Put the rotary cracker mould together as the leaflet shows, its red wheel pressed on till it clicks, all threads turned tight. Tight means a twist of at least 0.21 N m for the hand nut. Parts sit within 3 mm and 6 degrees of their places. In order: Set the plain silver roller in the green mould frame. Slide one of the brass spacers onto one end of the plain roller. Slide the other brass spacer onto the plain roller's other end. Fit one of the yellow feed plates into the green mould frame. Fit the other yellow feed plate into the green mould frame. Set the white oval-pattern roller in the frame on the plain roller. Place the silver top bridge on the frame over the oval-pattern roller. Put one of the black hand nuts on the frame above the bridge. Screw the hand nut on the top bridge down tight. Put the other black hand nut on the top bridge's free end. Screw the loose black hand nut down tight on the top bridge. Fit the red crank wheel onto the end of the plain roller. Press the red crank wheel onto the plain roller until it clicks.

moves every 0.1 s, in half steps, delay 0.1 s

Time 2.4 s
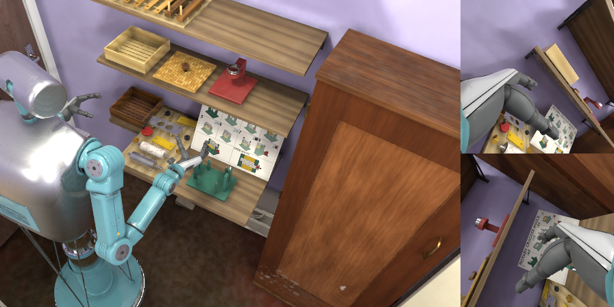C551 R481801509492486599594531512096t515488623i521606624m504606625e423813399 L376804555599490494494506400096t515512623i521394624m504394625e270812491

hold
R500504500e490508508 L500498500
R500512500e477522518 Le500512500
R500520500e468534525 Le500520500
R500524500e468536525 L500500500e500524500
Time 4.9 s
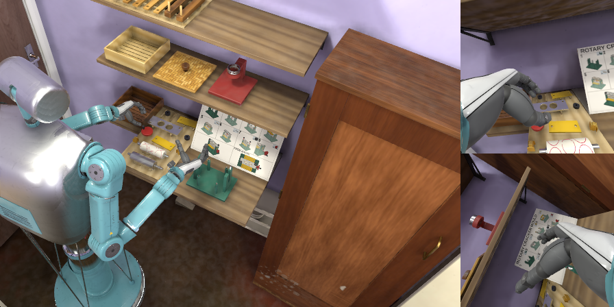C551 R481806509492486599594531512096t515488623i521606624m504606625e414822407 L421835565552584513483526405052t515486624i521419625m504419625e322819520

L516568434521502544500
L507576426520506540500
L498578420517508537500
L493576418515510531500e511510465
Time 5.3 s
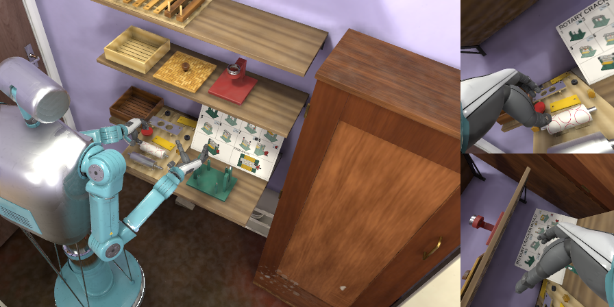C551 R481806509492486599594531512096t515488623i521606624m504606625e414822407 L422851551527593525471533410053t515487624i521419625m504419625e329821513

L493566422513512525500e508502485
L493556435509512520500e506500494
L496532463504508511500
L497512486
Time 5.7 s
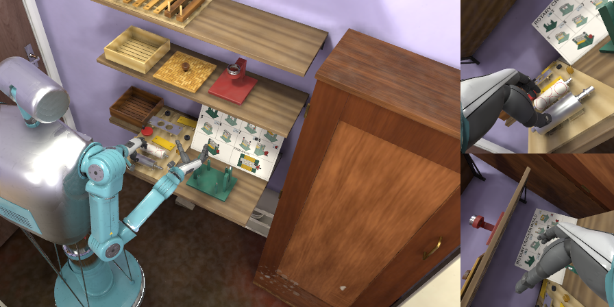C551 R481806509492486599594531512096t515488623i521606624m504606625e414822407 L421862538515594531460534415053t515487624i521419625m504419625e330822510

hold
L500500500500500500500
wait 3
L501506504
L504512505e506494513
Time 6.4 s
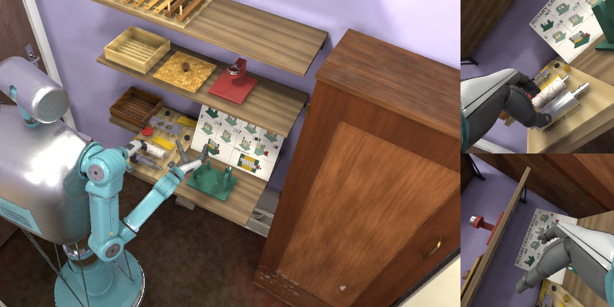C551 R481806509492486599594531512096t515488623i521606624m504606625e414822407 L421862538515594531460534415053t515487624i521419625m504419625e330822510

L504518507e508492518
L503520508e507492515
L502520506e506494511
L501518504e506492511
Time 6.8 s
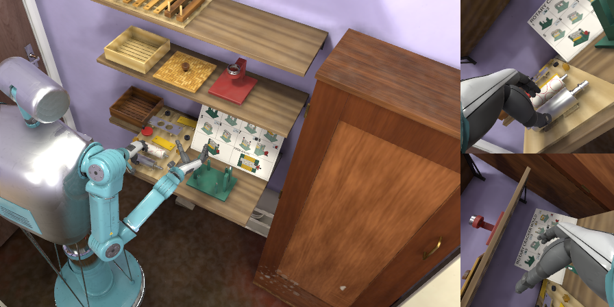C551 R481806509492486599594531512096t515488623i521606624m504606625e414822407 L421866539515594531460534415053t515487624i521419625m504419625e332820513

L501518504e506494511
L501520504e506494511
L503522503e507494508
L502524506e509492508
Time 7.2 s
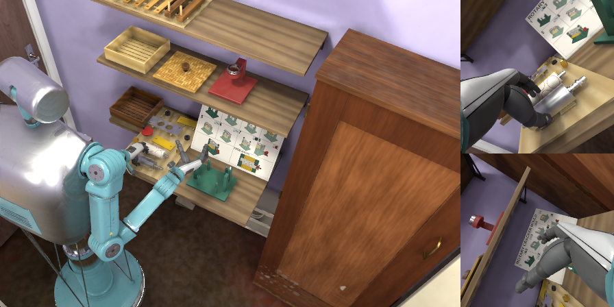C551 R481806509492486599594531512096t515488623i521606624m504606625e414822407 L422870540515594531460535415053t515487624i521419625m504419625e333819515

L503526508e511490509
L505528509e512492504
L504518507
L501506502
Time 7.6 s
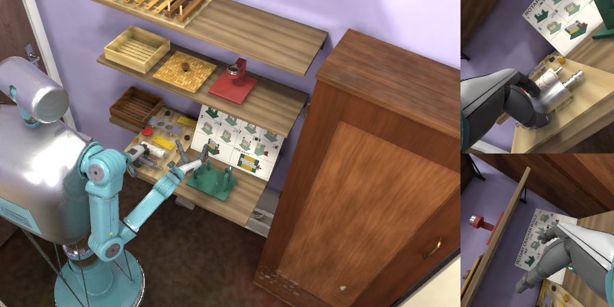C551 R481806509492486599594531512096t515488623i521606624m504606625e414822407 L423876542515594531460534415053t515487624i521419625m504419625e336817516

hold
hold
hold
Lt500495500i500505500m500504500
hold
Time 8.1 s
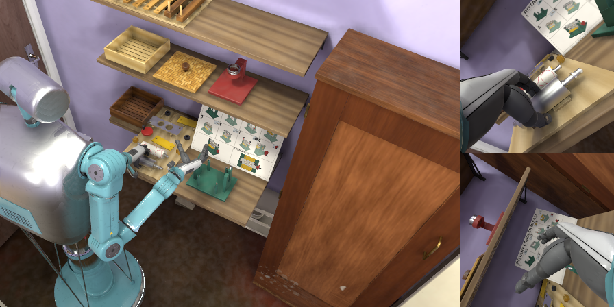C551 R481806509492486599594531512096t515488623i521606624m504606625e414822407 L422876542515594531460534415053t515487624i521419625m504419625e335817516

Lt500495500i500505500m500504500
Lt500496500i500505500m500504500
Li500505500m500504500
Lt500501500i500505500m500504500
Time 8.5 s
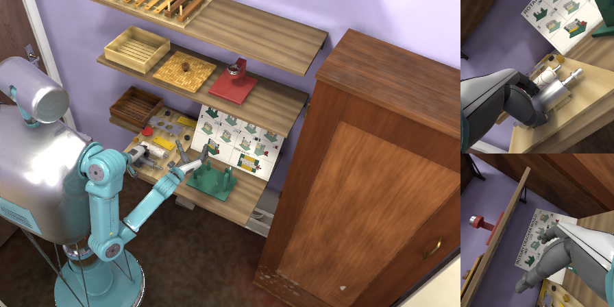C551 R481806509492486599594531512096t515488623i521606624m504606625e414822407 L422876541515594531460534415042t515482624i521426625m504425625e335817516

Li500499500m500501500
Lt501484497i500509498m500504499
Lt503466491i499520495m500508498
Lt505456483i499528490m500514495
L501480502500498500500t504458484
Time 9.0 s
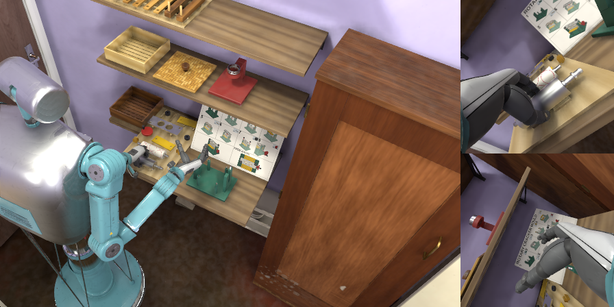C551 R481806509492486599594531512096t515488623i521606624m504606625e414822407 L422876541515594531460534415037t515480624i521428625m504427625e335817516

L497446505500494500500t505457482i499529489m500515495e496492520
L490414514502486499500i499529490e495488529
L474400524504476501500e496488525
L461404534506468500500e494490521
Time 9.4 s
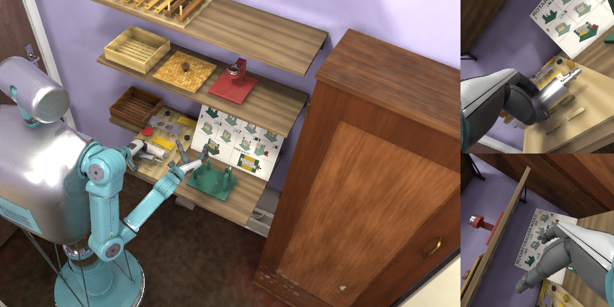C551 R481806509491486599594531512096t515488623i521606624m504606625e414822407 L419862544511594533468535412037t516479624i519428625m503428625e334816520

L454412545506464498500e493490522
L445424555506464498500e489492523
L440432560506464500500t503457482i501530489e486490526
L435440564506466500500
